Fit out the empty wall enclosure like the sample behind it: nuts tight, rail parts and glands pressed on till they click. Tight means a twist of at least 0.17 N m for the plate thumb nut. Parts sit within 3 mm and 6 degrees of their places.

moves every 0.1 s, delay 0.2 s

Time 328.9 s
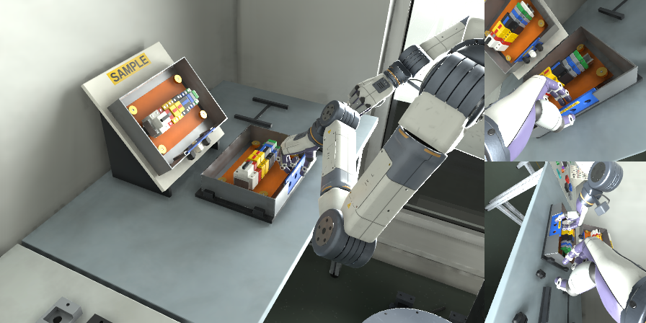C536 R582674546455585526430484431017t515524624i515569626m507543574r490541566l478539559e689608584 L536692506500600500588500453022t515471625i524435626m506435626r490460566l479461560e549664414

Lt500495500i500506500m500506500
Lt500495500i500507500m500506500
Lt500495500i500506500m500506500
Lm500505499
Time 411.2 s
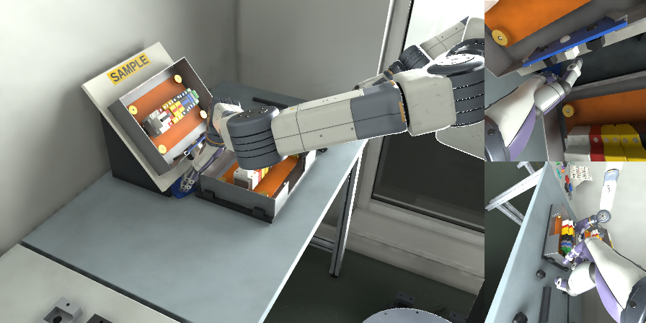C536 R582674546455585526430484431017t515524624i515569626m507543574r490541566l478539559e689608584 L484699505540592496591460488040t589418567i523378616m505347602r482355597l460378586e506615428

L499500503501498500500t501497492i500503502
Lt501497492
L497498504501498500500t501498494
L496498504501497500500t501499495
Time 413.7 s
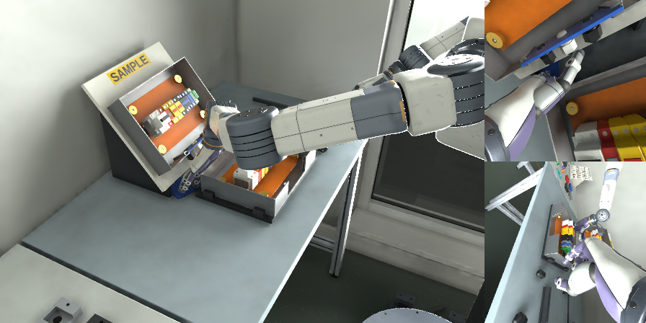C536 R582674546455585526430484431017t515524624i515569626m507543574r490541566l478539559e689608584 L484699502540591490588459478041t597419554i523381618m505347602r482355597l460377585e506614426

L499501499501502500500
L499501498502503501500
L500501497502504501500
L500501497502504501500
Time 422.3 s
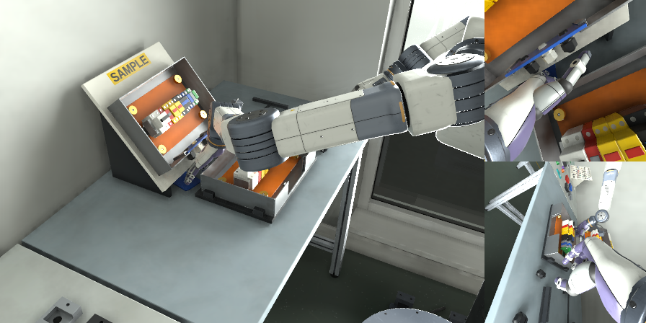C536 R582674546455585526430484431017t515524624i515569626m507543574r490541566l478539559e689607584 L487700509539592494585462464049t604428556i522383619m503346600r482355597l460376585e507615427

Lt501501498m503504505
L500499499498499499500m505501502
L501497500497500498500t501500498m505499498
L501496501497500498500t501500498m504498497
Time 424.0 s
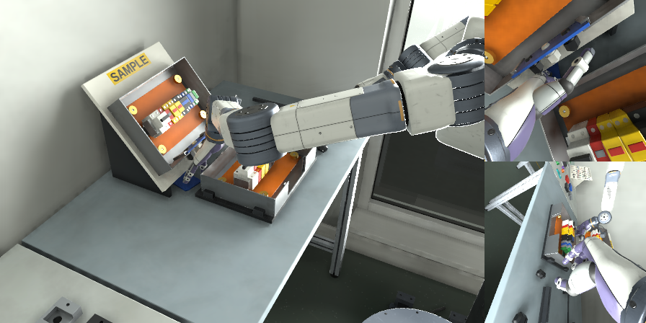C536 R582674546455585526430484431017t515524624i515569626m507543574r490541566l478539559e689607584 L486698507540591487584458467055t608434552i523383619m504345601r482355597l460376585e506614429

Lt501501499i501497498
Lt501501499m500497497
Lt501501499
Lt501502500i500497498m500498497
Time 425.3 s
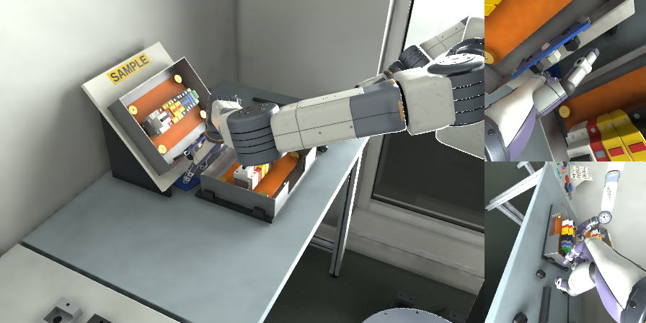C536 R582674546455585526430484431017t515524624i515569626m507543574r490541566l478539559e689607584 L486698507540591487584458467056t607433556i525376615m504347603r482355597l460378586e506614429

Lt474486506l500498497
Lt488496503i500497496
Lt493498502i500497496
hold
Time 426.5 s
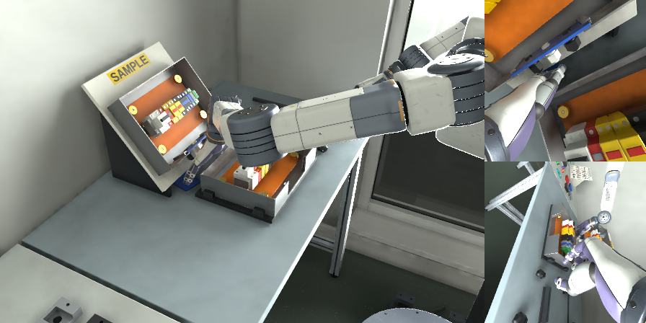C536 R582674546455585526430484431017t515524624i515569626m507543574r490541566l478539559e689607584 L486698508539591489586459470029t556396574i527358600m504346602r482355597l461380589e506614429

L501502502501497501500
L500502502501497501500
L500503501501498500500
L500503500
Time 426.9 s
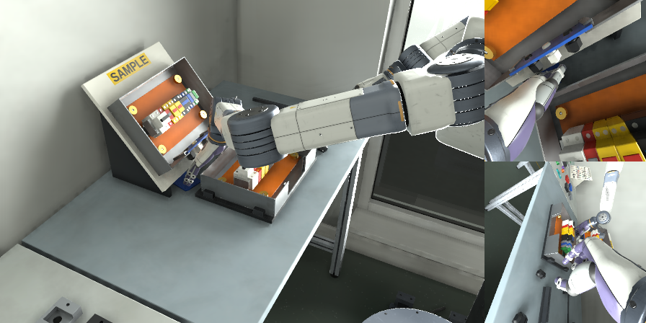C536 R582674546455585526430484431017t515524624i515569626m507543574r490541566l478539559e689607584 L487699509539592492588461473029t556396574i527358600m504346602r482355597l461380589e507615429

L499503500500500501500
L498503501501501502500
L498503501501501502500
L499503500501501502500
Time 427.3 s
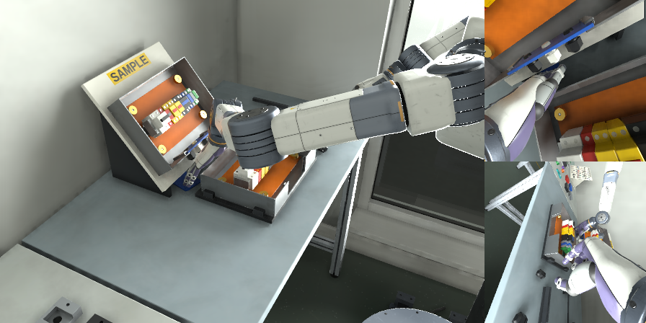C536 R582674546455585526430484431017t515524624i515569626m507543574r490541566l478539559e689607584 L486700509538592493588462473029t556396574i527358600m504346602r482355597l461380589e507616430

L500503500501499501500
L500503501502497500500
Lm500501501
L500502500
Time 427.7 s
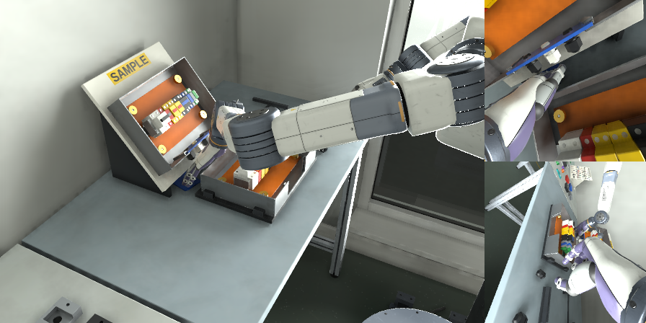C536 R582674546455585526430484431017t515524624i515569626m507543574r490541566l478539559e689607584 L486701509535593495589465473029t556396574i527358600m505346601r482355597l461380589e507616429

hold
Lm499502502
hold
L500500499499500498500
L501500498499501497500m499502503
L501499498500501496500
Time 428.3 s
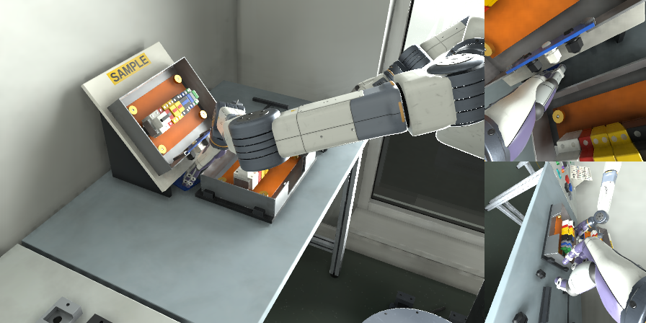C536 R582674546455585526430484431017t515524624i515569626m507543574r490541566l478539559e689607584 L486702510535594496590465473029t556396574i527358600m505346601r482355597l461380589e507616429

L501499498500501496500m499503504
L500499498499501496500m499504504
L501499499
L501500499
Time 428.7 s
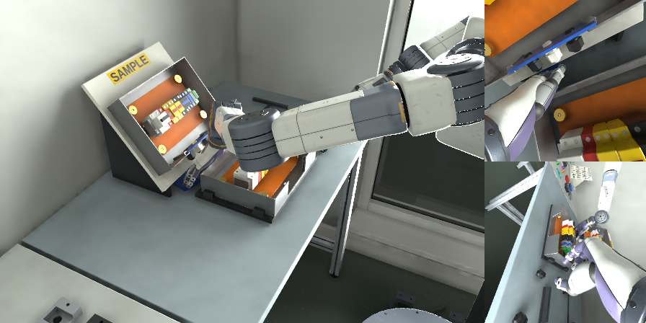C536 R582674546455585526430484431017t515524624i515569626m507543574r490541566l478539559e689607584 L486701509539592495588461472029t556396574i527358600m505345600r482355597l461380588e507616428

hold
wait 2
L500500500501500498500e499497501
L499500500502499497500
L499500500502499497500
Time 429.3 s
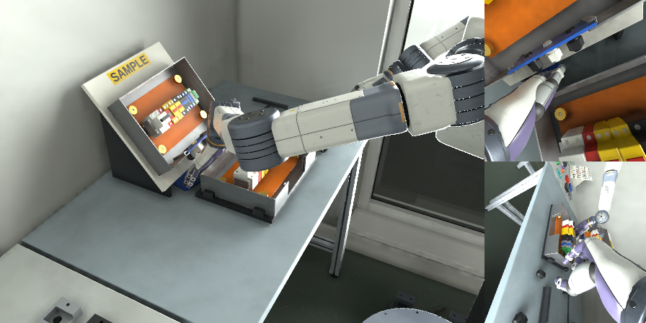C536 R582674546455585526430484431017t515524624i515569626m507543574r490541566l478539559e689607584 L486700509540591495587460472028t556396574i527358600m504347602r482355597l461380588e507615428

L499500499502499497500
hold
hold
Lm500502502
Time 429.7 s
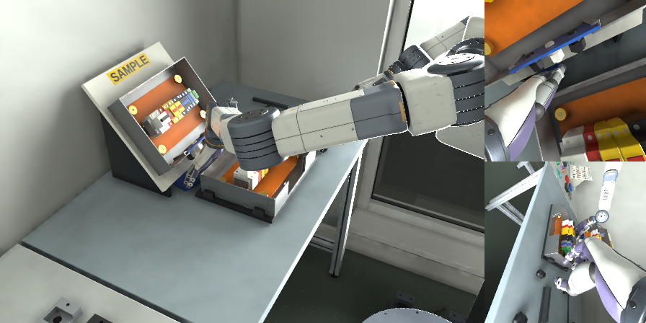C536 R582674546455585526430484431017t515524624i515569626m507543574r490541566l478539559e689607584 L486700509543590498586458472028t556396574i527358600m504347602r482355597l461380588e507615427

hold
L501501500m500502503
L502501502
L502501504
L502501505500501498500m501502502
L503502505m502501502
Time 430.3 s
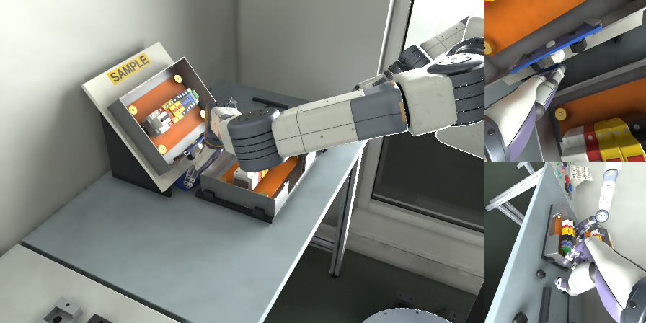C536 R582674546455585526430484431017t515524624i515569626m507543574r490541566l478539559e689607584 L486700509543590498586458472028t556396574i527358600m504347602r482355597l461380588e507615427

L504502506
L504502506500501499500m504502502
L504502506m505504504
L504501506500502499500m506503503
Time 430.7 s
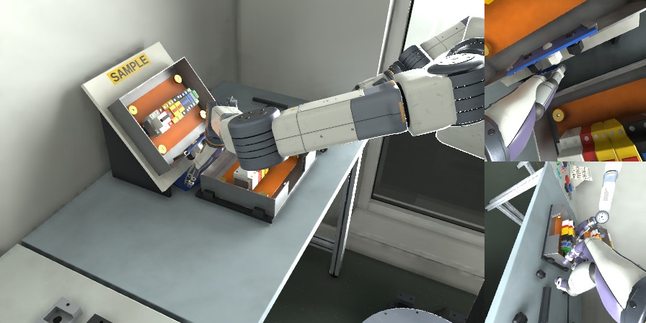C536 R582674546455585526430484431017t515524624i515569626m507543574r490541566l478539559e689607584 L487700511543590498586458472029t556396574i527358600m501345601r482355597l461379588e507616429

L504501506
L504501505m505503503
L502501503
hold
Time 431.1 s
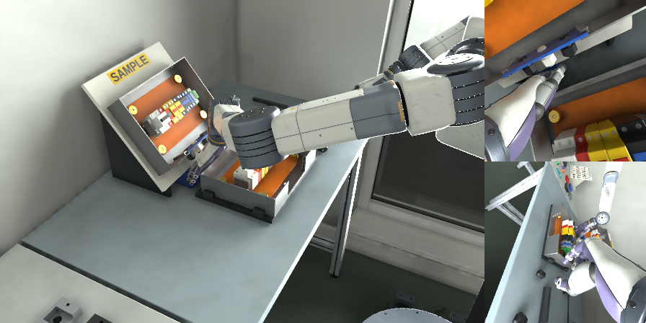C536 R582674546455585526430484431017t515524624i515569626m507543574r490541566l478539559e689607584 L488700513543590498586458471029t556396574i527358600m504346601r482355597l461379588e507616431

L501501501
Lm502503503
hold
L501501500502502498500m501503504
L500500498503503497500
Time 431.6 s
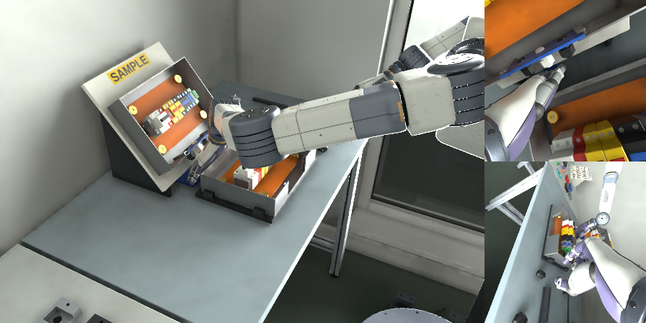C536 R582674546455585526430484431017t515524624i515569626m507543574r490541566l478539559e689607584 L488700513543590498586458471028t556396574i527358600m506347602r482355597l461379588e507616431

L499500497503503497500
L499501497503502497500m501502503
Lm501502502
Lm500503503
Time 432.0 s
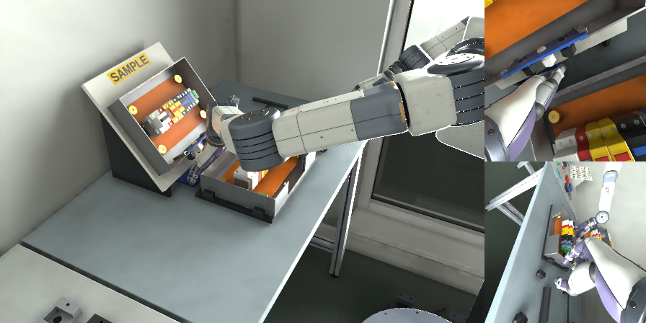C536 R582674546455585526430484431017t515524624i515569626m507543574r490541566l478539559e689607584 L488699512545589500584458467028t556396574i527358600m505347603r482355597l461379588e507616429

Lm500502501
hold
L501502500500501498500m500500499
L503502498500503498500m500500498
L504502497499504498500m500500498
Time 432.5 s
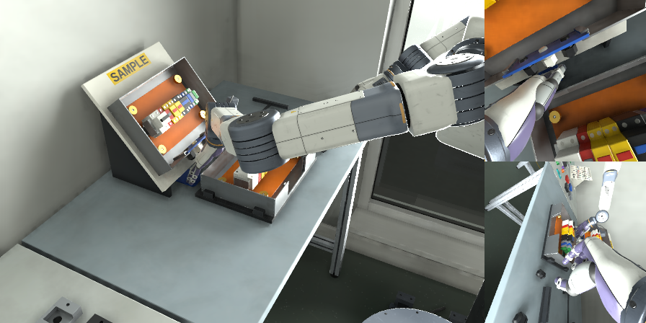C536 R582674546455585526430484431017t515524624i515569626m507543574r490541566l478539559e689607584 L488699512545589501584458466027t556396574i527358600m505349605r482355597l461379588e507616427

L503502498499503498500m500500498
L502502499m500500498
Lm500501498l500501501
Lm500500497l499498497
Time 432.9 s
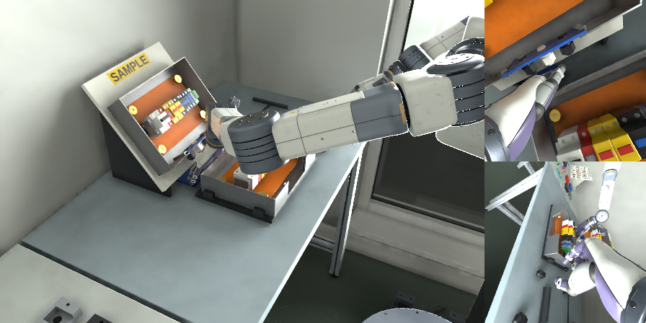C536 R582674546455585526430484431017t515524624i515569626m507543574r490541566l478539559e689607584 L488699511545589500583458463028t556396574i527358600m504347603r482355597l461379588e507616427

hold
L500500499501501497500m500498496
L499499498503502496500m501500500r500501502
L498500497504502496500m500499500
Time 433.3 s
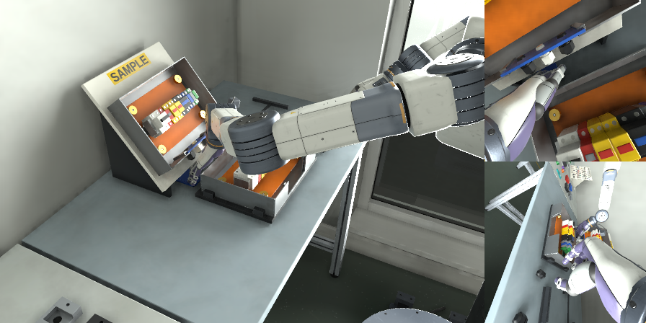C536 R582674546455585526430484431017t515524624i515569626m507543574r490541566l478539559e689607584 L489700511546589499582457463028t556396574i527358599m504347600r482354596l461380589e507616427

L498500497504502496500m500499501r500502503
L498500497504502496500m500500502
L498501497504501496500m500502503r500504504
L499501498503501496500r501505505
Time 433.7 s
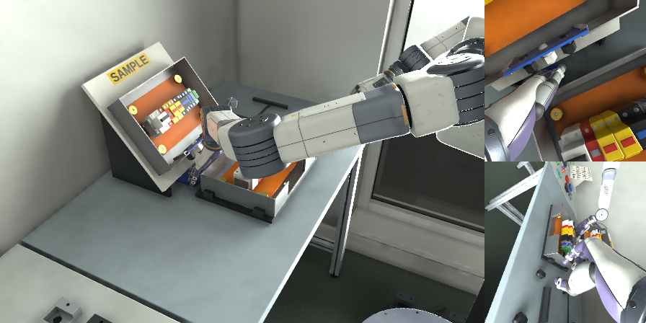C536 R582674546455585526430484431017t515524624i515569626m507543574r490541566l478539559e689607584 L488699510550587503579456458029t556396574i527358599m505345599r482354597l460379588e507617423

Lr500503503
Lr500501501
hold
L501503501
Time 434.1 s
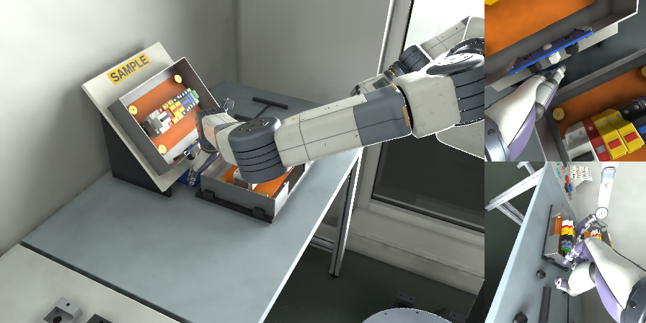C536 R582674546455585526430484431017t515524624i515569626m507543574r490541566l478539559e689607584 L488698510551586506578456456028t556396574i527358599m505347602r483355598l460379588e507617422

L501504501499500499500
L502504502497500501500
L502504503497501501500r499502502
L502504503497501501500
hold
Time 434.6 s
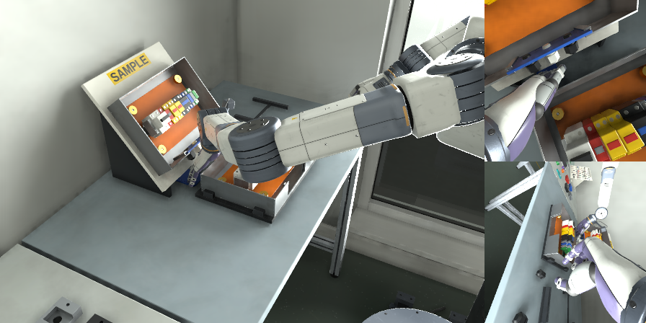C536 R582674546455585526430484431017t515524624i515569626m507543574r490541566l478539559e689607584 L488699510550587504579457457028t556396574i527358599m505347602r483354597l460379588e507617423

Lm500500501
L501502501r500503503
hold
hold
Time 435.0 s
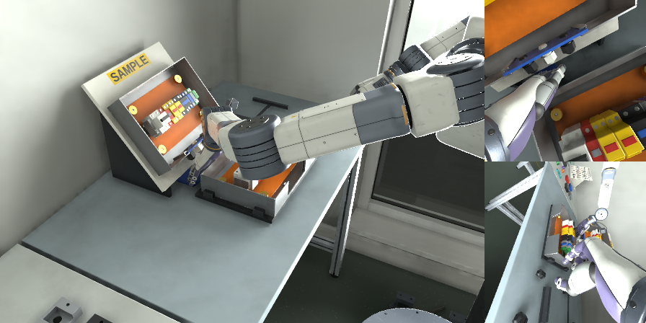C536 R582674546455585526430484431017t515524624i515569626m507543574r490541566l478539559e689607584 L488699510548588502580458458029t556396574i527358599m504346601r482355596l460379588e507617424

L501503500500502498500m501500500r500503504
L501503500500504498500r500504504
L501503500500505499500m502500499r501503504l500501501
L501503500500505498500m502500500l500498497
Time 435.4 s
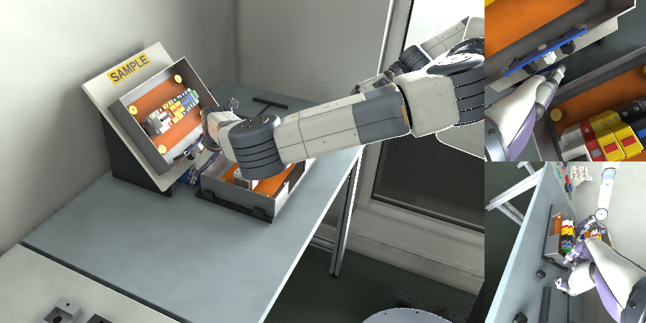C536 R582674546455585526430484431017t515524624i515569626m507543574r490541566l478539559e689607584 L489699510548588502580458457029t556396574i527358599m503346602r482355597l460379588e507617424

L501503500500505498500m502501501
L501503500500505498500m502501502
L501503500500505499500
L501503500500505499500m502501501
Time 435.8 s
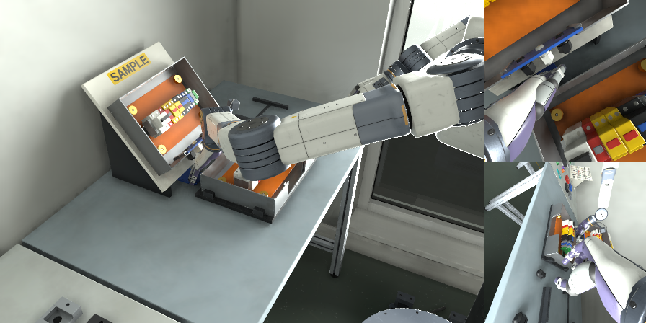C536 R582674546455585526430484431017t515524624i515569626m507543574r490541566l478539559e689607584 L488699510547588500577459452029t556396574i527358599m504346601r482355598l461380589e507617424

L501503500500505498500m502504503r501502502
L501503500500505498500m502503503
L501504500500505498500m502501500
L501504500500505498500m502500500
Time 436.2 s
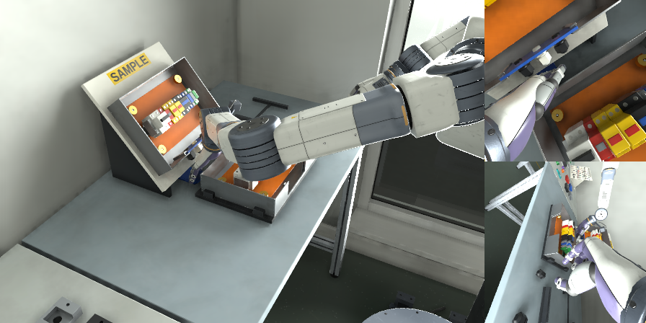C536 R582674546455585526430484431017t515524624i515569626m507543574r490541566l478539559e689607584 L488699510546589497575460448029t556396574i527358599m504347602r483356598l461379588e507617424

L501504500499505498500r500501501
L501503500499505498500e499498504
L501503500500505498500
L500503500500505499500
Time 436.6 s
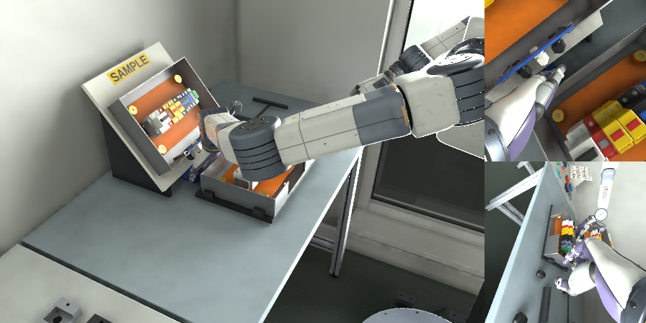C536 R582674546455585526430484431017t515524624i515569626m507543574r490541566l478539559e689607584 L488700510545589495572460443029t556396574i527358599m505347601r483356598l461379588e507618424

hold
L501503500499502498500r499501501
Lm501501502
hold
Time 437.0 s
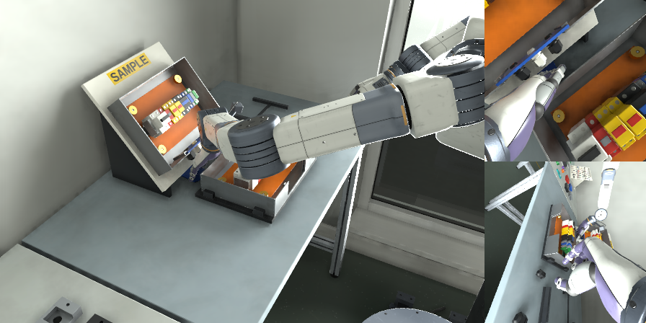C536 R582674546455585526430484431017t515524624i515569626m507543574r490541566l478539559e689608584 L488700510544589493569461439029t556396574i527358599m505346601r483356598l461379588e507617424

hold
L501503501498501500500m501500500
L502503501497501502500
L502502501496500503500
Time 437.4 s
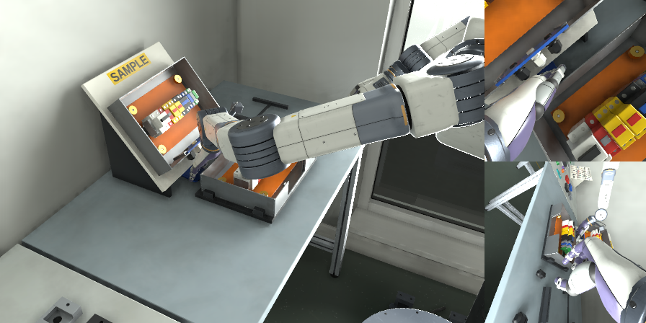C536 R582674546455585526430484431017t515524624i515569626m507543574r490541566l478539559e689608584 L488700509544589493569461439029t556396574i527358599m505346602r483355597l461379588e507617424

L502502502496500502500
L503501504496497500500r499501501
L504499505497493499500
L504499507498491498500m500501500
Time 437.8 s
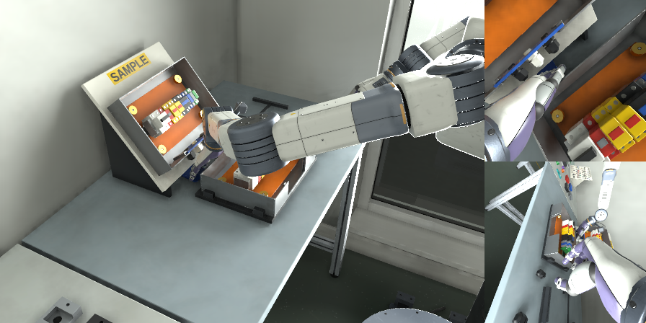C536 R582674546455585526430484431017t515524624i515569626m507543574r490541566l478539559e689608584 L489701510540591489571462441029t556396574i527358599m505345601r483356598l461379588e507616426

L503499507499491497500
L502499507499491497500m500503502
L503499507499492498500m500503503
L503499507498491498500m499503503
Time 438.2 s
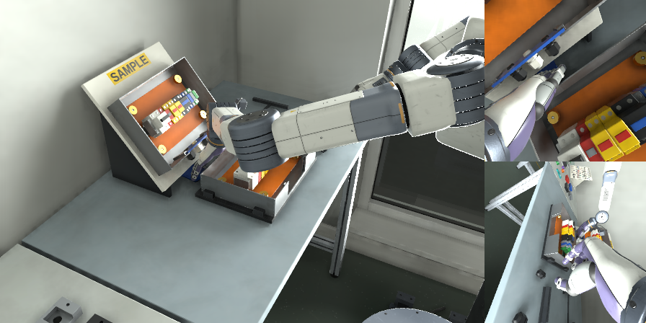C536 R582674546455585526430484431017t515524624i515569626m507543574r490541566l478539559e689608584 L490700513543590492577459452029t556396574i527358599m505346600r482356598l461379588e507617429

L502499507498491498500
L501499508499491497500m499503503
L501499507500492497500
L500500502503495497500m499502502
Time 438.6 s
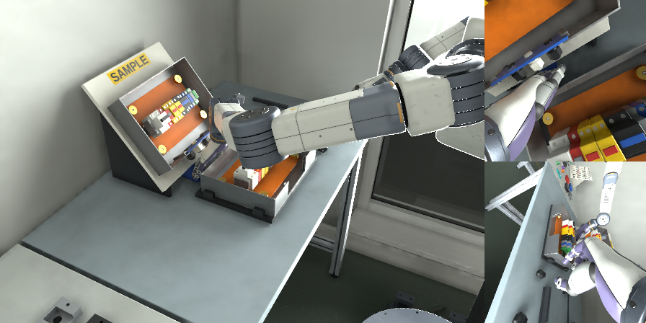C536 R582674546455585526430484431017t515524624i515569626m507543574r490541566l478539559e689608584 L491699516546589496582456463028t556396574i527358599m505348602r482356598l461379588e508617433

L499501497506498496500
L497502494505500496500m500501502r501500501l500501501
L497502493m499501502l499498497
L496503493m499501502
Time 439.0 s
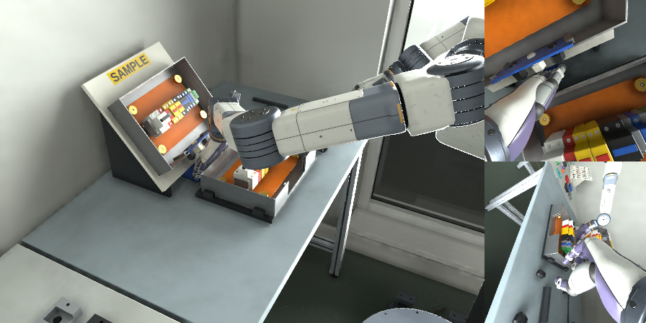C536 R582674546455585526430484431017t515524624i515569626m507543574r490541566l478539559e689608584 L491698517549587504582455466028t556396574i527358599m505348603r483356598l461379588e508618430

L495503492r498500500
L495503492m498500501r498499499
L495503492m497499500r497499499
Li500499498m497499499
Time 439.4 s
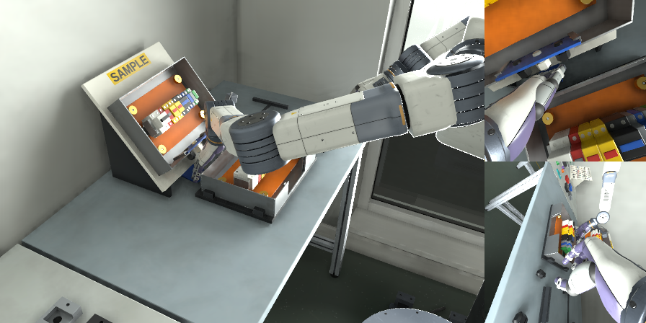C536 R582674546455585526430484431017t515524624i515569626m507543574r490541566l478539559e689608584 L490698515550587505582455465028t556396574i527358599m506348604r484355598l460380588e507618428

L498503496m497498497
Li500497497m496499499r498501501
Li500497496r498501501
L499503498i500497496m496498498r498501500
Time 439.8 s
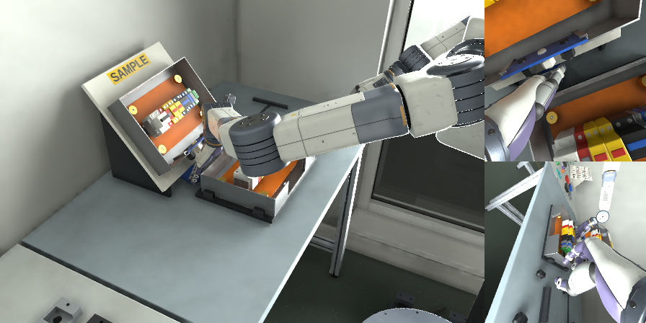C536 R582674546455585526430484431017t515524624i515569626m507543574r490541566l478539559e689608584 L489698514550587505582455464028t556396574i526359600m506348604r483354597l460379588e507618427

L499503499i500500499m496499498r498500500
L500503500499500499500m496499498r498501501e500497502
L501503500i500501501m496498497r498502502
L501503500499501498500r499501500
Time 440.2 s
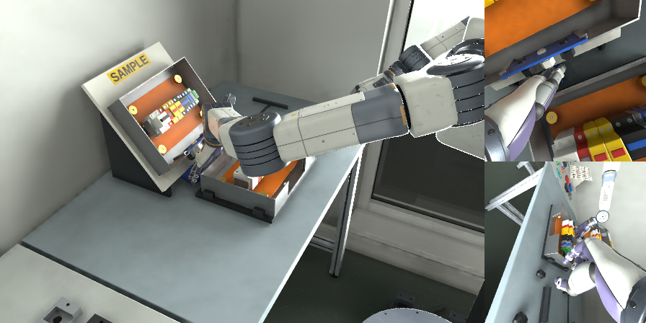C536 R582674546455585526430484431017t515524624i515569626m507543574r490541566l478539559e689607584 L489698514550587505582455464029t556396574i526356596m505347604r482353596l460379588e507617427

L501503499500503499500m497498496r500502502
L501503497500505499500m498498496r501503503
L500504496500507499500m499498496l500501501
L500504496500507499500m500498496r501503503l500498497
